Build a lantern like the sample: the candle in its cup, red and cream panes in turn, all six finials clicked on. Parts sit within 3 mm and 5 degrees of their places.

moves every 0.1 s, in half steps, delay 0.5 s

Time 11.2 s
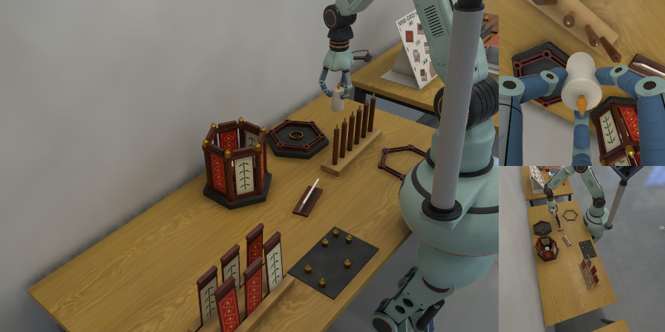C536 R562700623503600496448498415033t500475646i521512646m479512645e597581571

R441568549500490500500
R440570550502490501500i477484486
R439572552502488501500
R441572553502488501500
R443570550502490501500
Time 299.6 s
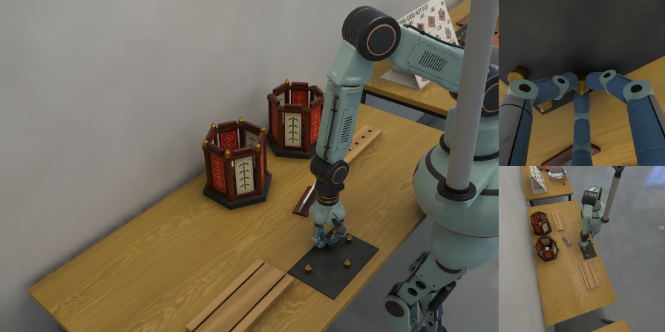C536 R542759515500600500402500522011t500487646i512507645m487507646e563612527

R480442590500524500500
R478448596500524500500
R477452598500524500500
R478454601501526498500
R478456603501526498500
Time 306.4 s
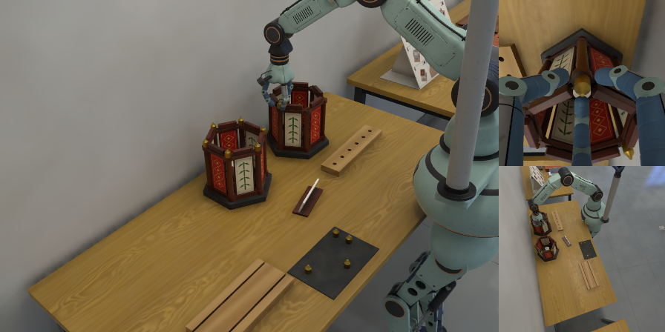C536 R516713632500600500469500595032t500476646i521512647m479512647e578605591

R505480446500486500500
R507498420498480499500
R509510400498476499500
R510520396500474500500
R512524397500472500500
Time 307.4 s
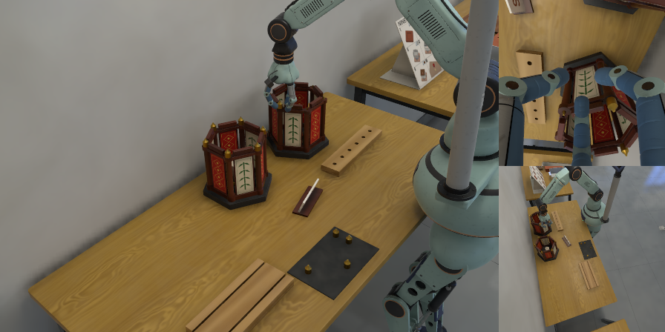C536 R518703608500600501448499586032t500476646i521512647m479512647e583592578

R511534398500474500500
R509534400498474499500
R509534400498474499500
R511534398499474502500
R511536398499474502500
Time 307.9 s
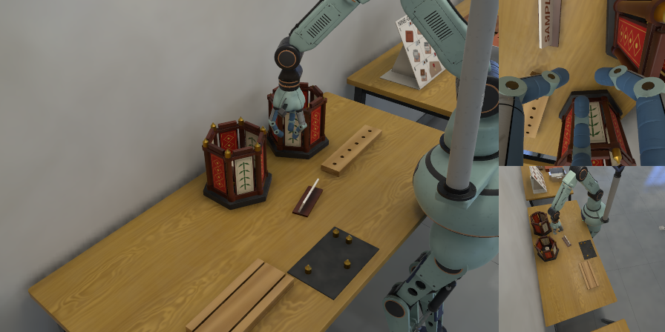C536 R520710579500600500428500570032t500476646i521512647m479512647e583588566

R509536400498474499500
R509538400498474499500
R508538402497474500500
R511538401497474500500
R508540402500474500500
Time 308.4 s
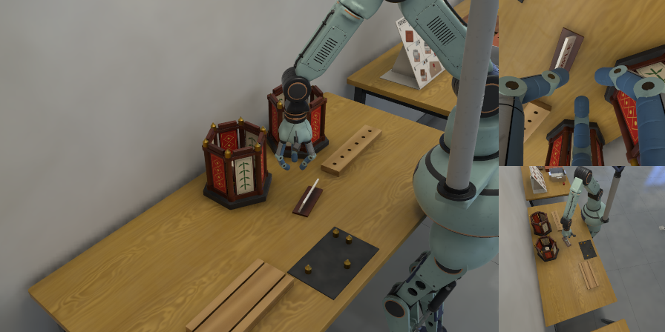C536 R523720552499600501413499550032t500476646i521512647m479512647e579589554

R508542402500474500500
R508542402499474502500
R510544403497474500500
R510546410498476499500
R508546416500478500500
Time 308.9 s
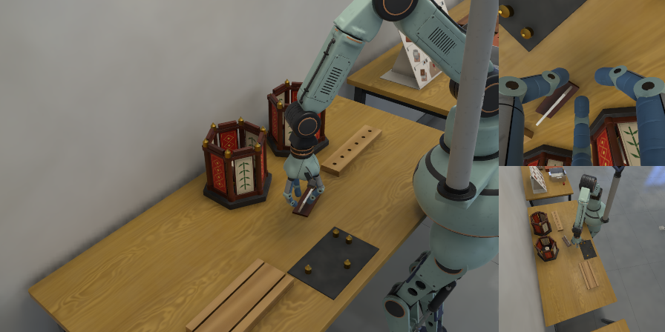C536 R525730524500600500404500527032t500476646i521512647m479512647e574595539

R506542435499484502500
R504534461497490500500
R502518484
R501504496
R500500500
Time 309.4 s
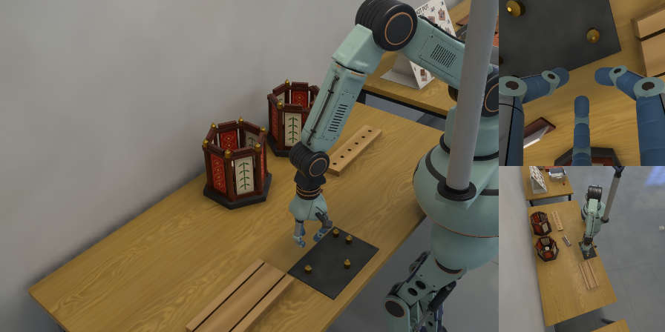C536 R528742498500600501400500504032t500476646i521512647m479512647e569605522

hold
hold
hold
R499514502
R499528502
R497536500
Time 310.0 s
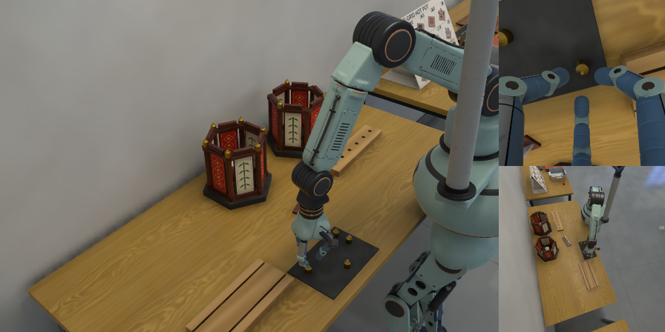C536 R528748491500600500400500497032t500476646i521512647m479512647e567611515

R497538500
R499536502
R500528500
hold
R500504500
hold
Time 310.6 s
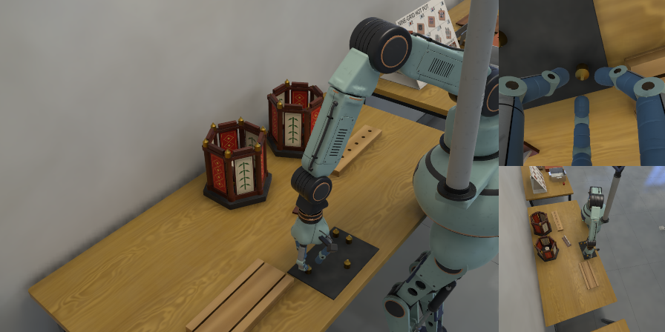C536 R528753491500600500400500497032t500476646i521512647m479512647e565615514

hold
Rt500505500i495497500m506497500
Rt500511500i490494500m510495500
Rt500502500i497498499m504498499
Rt500507497i490494495m510494495
Rt500501500i498499499m503498499
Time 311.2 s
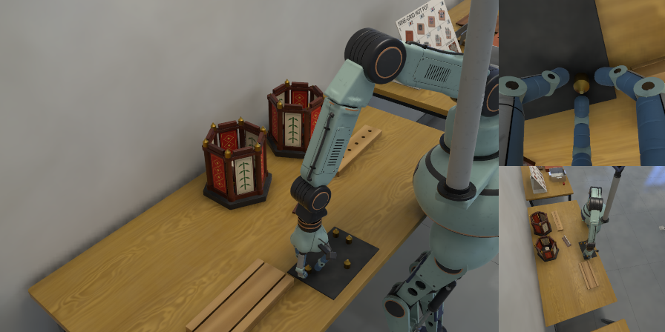C536 R528759491500600500400500497032t500476646i521512647m479512647e563620513

Rt500507498i491495497m509495497
Rt500512495i486492493m515492492
Rt500515492i482490489m518489488
Rt500514493m517490489
R500494500
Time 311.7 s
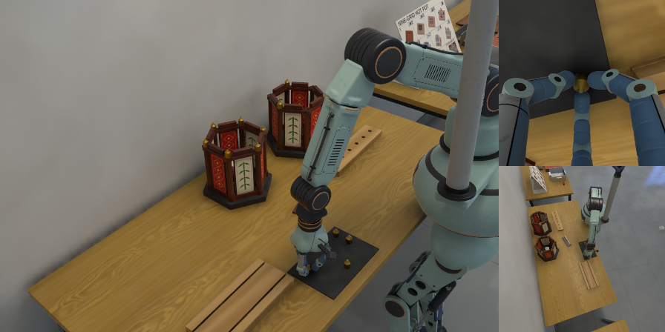C536 R528759491500600500400500497014t500484645i513507645m488507645e563620513

R500486500
R500470500
R498452506
R497438530
R494434558500502500500
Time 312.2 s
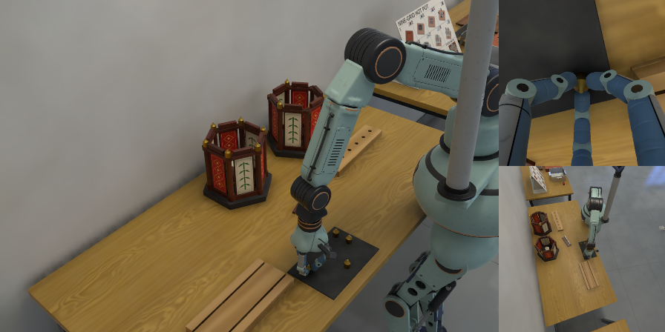C536 R528759491500600500400500497011t500485646i512507645m489507646e563620513

R492436578500504500500
R489442592
R488450596501504498500
R487454598
R488456600503504500500
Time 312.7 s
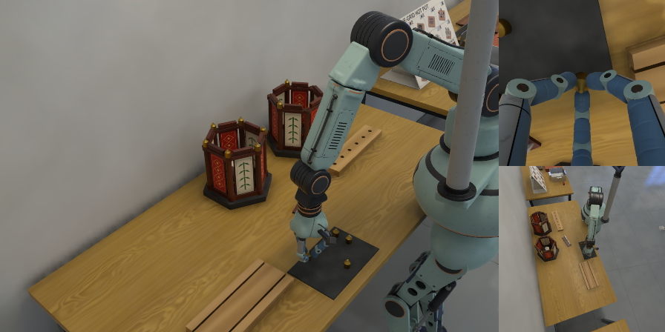C536 R527747495500600499400500497011t500485646i512507645m489507646e566612517

R489458599502504501500
R488460600500506500500
R488462600
R487464602503504500500
R487464602503504500500
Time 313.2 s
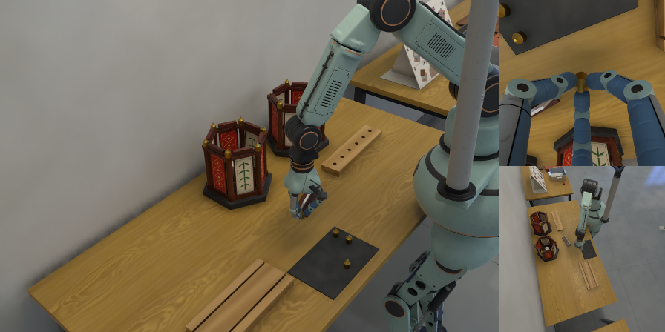C536 R524733521500600499400500501011t500485646i512507645m489507646e571599534

R487466602502504501500
R488468603500504500500
R487468605501504498500
R487468605503506500500
R487470605
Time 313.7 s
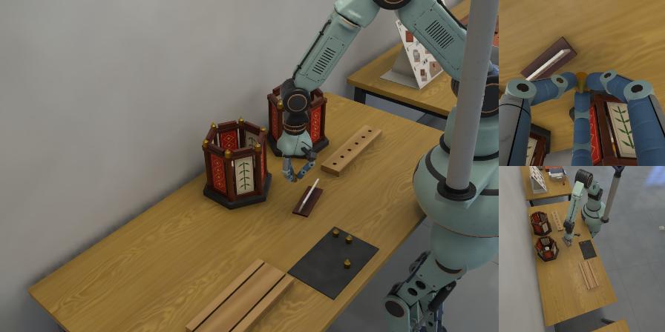C536 R521722549500600500400500505011t500485646i512507645m489507646e576592550

R487472605502504501500
R486472606500504500500
R486474606500504500500
R486476606503506500500
R486476606
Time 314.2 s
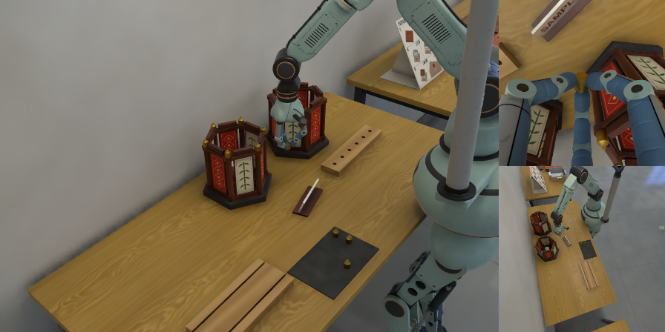C536 R518713577500600500400500510011t500485646i512507645m489507646e580590563

R487478608502504501500
R489480606500504500500
R487484608500504500500
R485486608502506501500
R485492608
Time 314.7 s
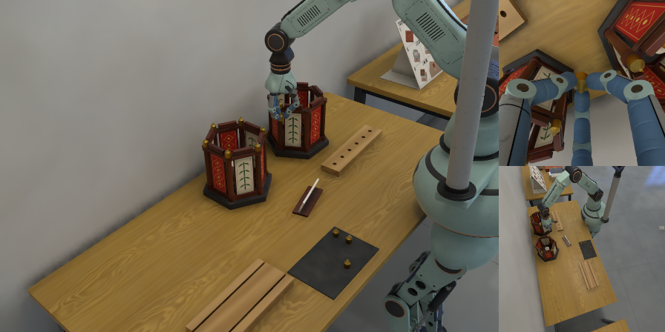C536 R515706606500600500401500514011t500485646i512507645m489507646e581593576

R486498606503504500500
R488514593500504500500
R490528574502504501500
R495536541
R498536513
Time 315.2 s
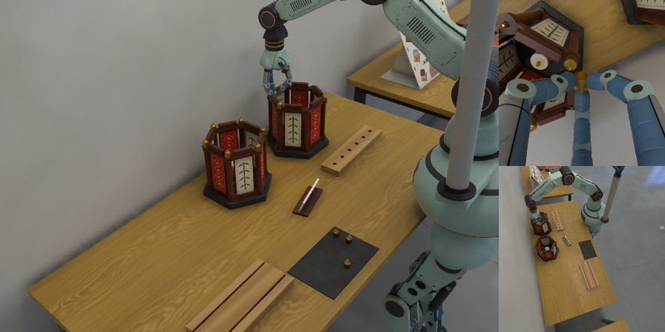C536 R511701635500600500402500518011t500485646i512507645m489507646e579603589

R499524502
hold
hold
hold
R498498499
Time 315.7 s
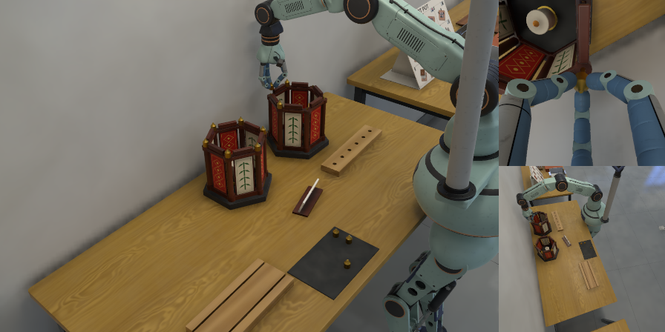C536 R509707654500600500402500520011t500485646i512507645m489507646e575620601

R497498500
R497502500
R498504499i484489490
R500510500
R500512500
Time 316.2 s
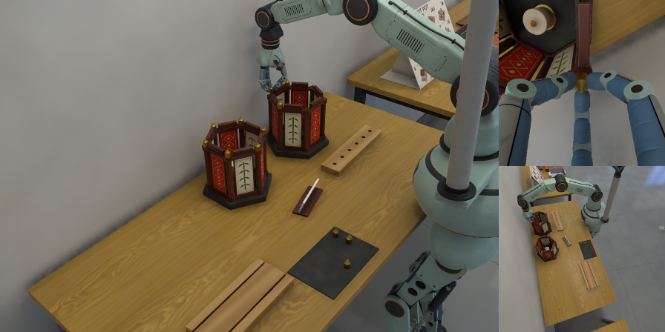C536 R509709655500600500402500520011t500485646i512507645m489507646e574621602

R500510500
hold
hold
hold
Rt500523486i472484478m528483477
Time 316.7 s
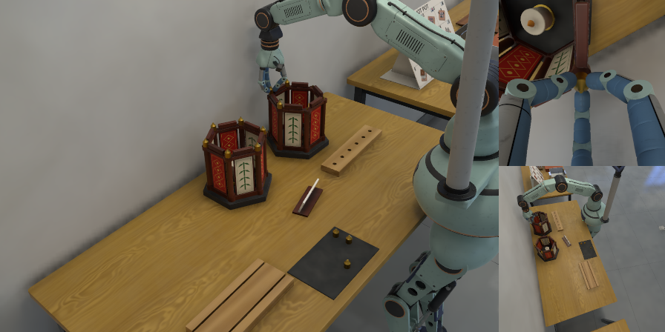C536 R509711655500600500402500520011t500485646i512507645m489507646e574622602

Rt500535474i460477458m539476457
R500504500t500538469i458476451m541475450
R500514500
R500522500
R500524500i459475452m541475451
R500530500498500499500t500536471
R500534500
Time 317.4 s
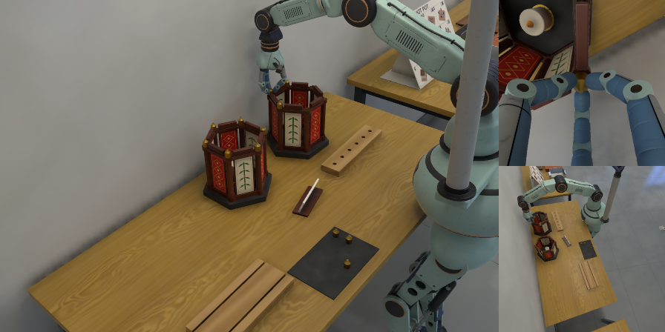C536 R509711654500600500402500520010t500485645i511506645m490506645e574623602

R500536500
hold
hold
R501518498
R501504498
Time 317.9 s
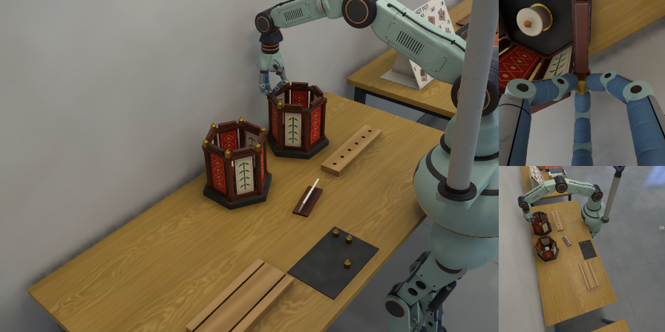C536 R509713655499600501402499520009t500487644i511507644m490507645e573624602

R499502502
hold
hold
hold
Rt500521488i474485481m526485480
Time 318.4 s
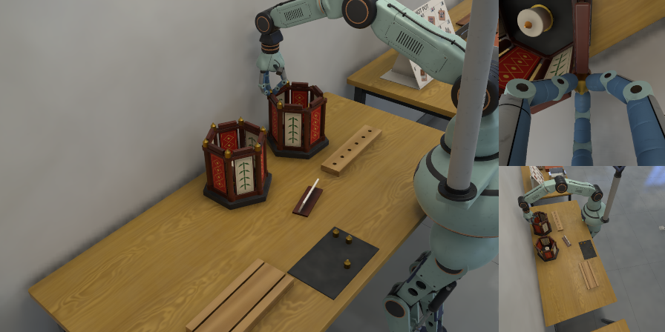C536 R509713654499600501402499520009t500487644i511507644m490507644e573624602

Rt500501500i499500500m501500500
Rt500498500i501501500m499501500
Rt500496500i503501500m497501500
Rt500493500i506503500m493504500
R500504500t500491501i508504501m491504501
Rt500495501
Ri503501501m496501501
R500498500t500500501
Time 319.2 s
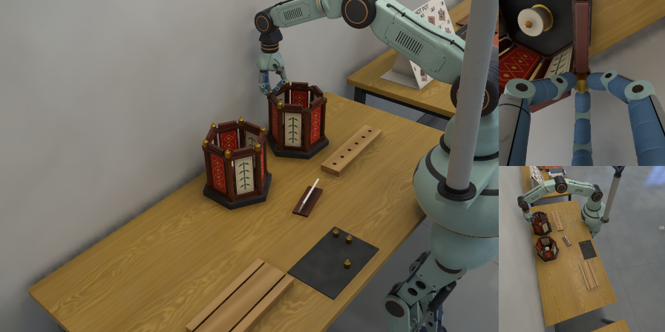C536 R509713655500600500402500520014t500484645i512508645m488508646e573624602

R500494500
R501484498
R501468498
R501452498
R501436496
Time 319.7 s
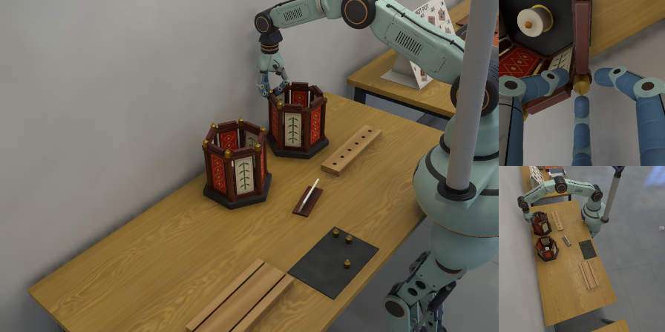C536 R509713655500600500402500520031t500476646i520512646m480512646e573624602

R503436475500496500500
R509450442500488500500
R513468412500484500500i501500500
R515482396498482499500
R517494393498482499500
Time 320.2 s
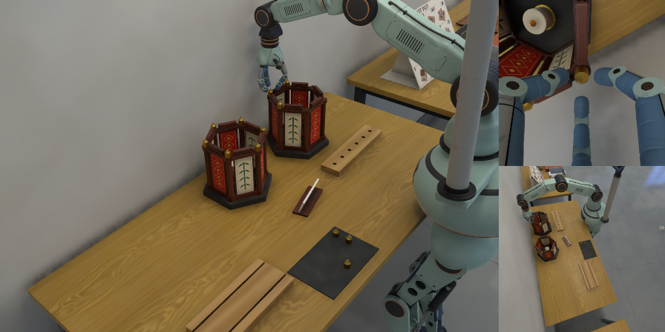C536 R509707654500600500402500520032t500476647i520512647m479512647e574621601

R517502393498482499500
R517506393498480499500
R515512392500480500500
R516516395500482500500
R515520399498482499500
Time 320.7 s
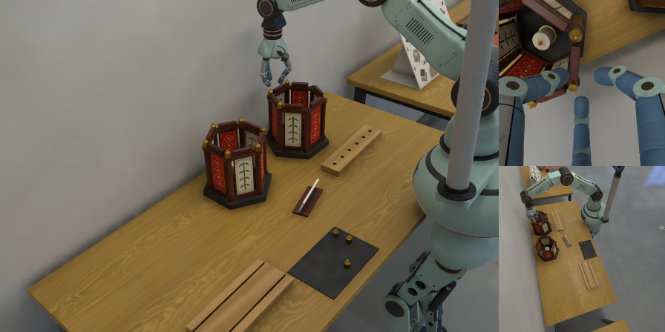C536 R511695637499600500400499510032t500476647i521512647m479512647e579603591

R513522415498484499500
R508524439498488499500
R505518464
R502510487
R501502498
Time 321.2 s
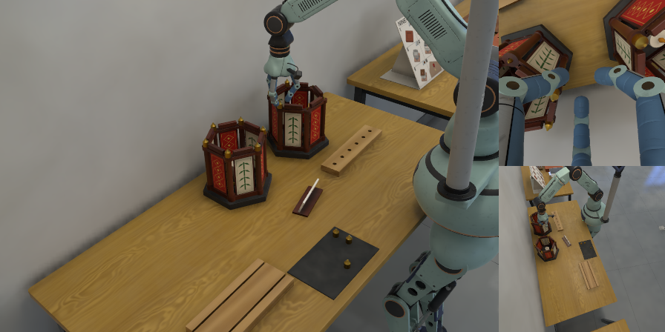C536 R515697608499600501400499492032t500476647i521512647m479512647e584591576

hold
hold
B498498500
B494492500
B488484500
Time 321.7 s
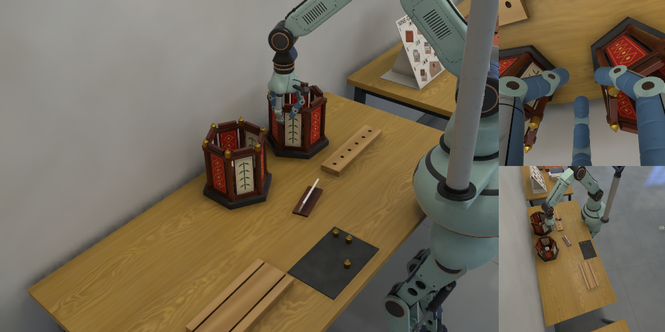C536 R517702594500600500401500483032t500476647i521512647m479512647e584589570

B482476500
B478471500
B478470500
B479472500
B483477500
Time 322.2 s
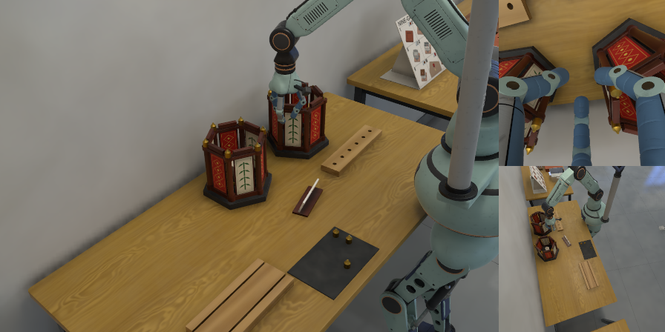C536 R519702594500600500401500483032t500476647i521512647m479512647e586589571

B488485500
B495493500
hold
hold
hold
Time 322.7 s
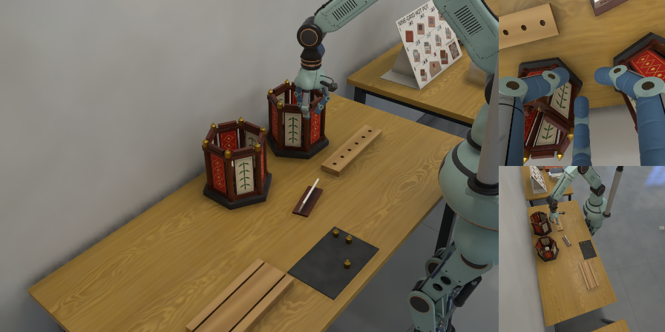C536 R538702599500600500401500483032t500476647i521512647m479512647e604589575

hold
hold
hold
hold
R503512480500496500500
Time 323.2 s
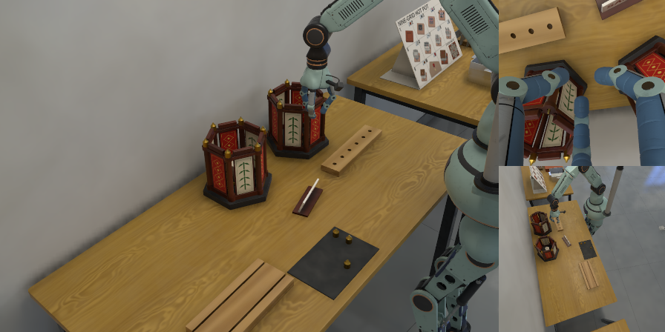C536 R541702599500600500401500483032t500476647i521512647m479512647e609589576

R507524458500492500500
R509536434500488500500
R511544421500486500500
R512550414500486500500
R513550412500484500500
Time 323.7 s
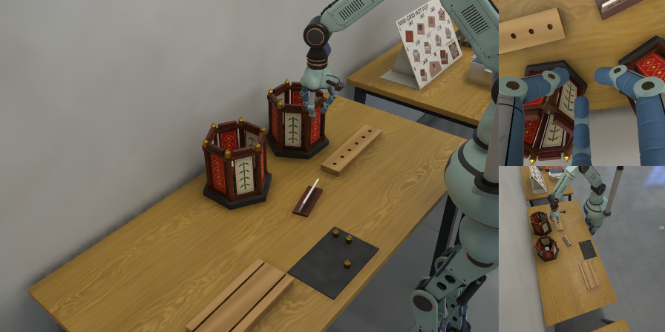C536 R541702599500600500401500483032t500476647i521512647m479512647e609589576

R513552412500484500500
R513550412498484499500
R513550412498484499500
R512552414499484502500
R512552414499484502500
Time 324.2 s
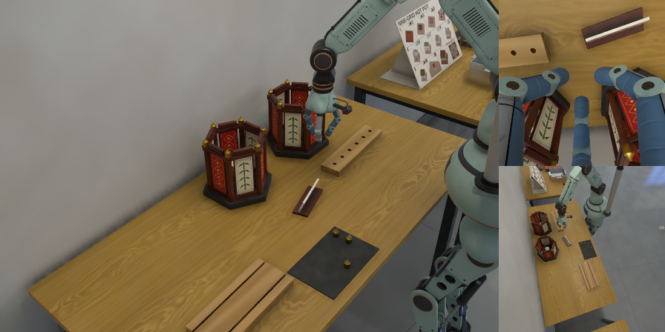C536 R544714579500600500404500471032t500476647i521512647m479512647e606589569

R513552412500484500500
R513554412498484499500
R512554414498486499500
R511554418499486502500
R510552426499486502500
